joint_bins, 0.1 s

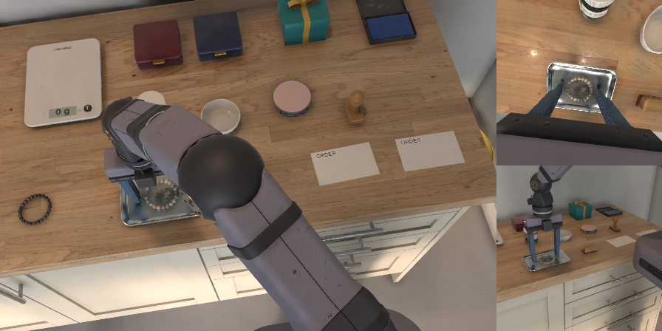R joints -34 52 82 0 47 34, 471 282 26, 0 0 -100, 0 -100 0, 83. Torso joints 920. Camera 40 133 981, 43 -3 -90, -15 -99 -4

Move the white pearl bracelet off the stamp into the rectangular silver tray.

128 121 128 128 135 128 165 128
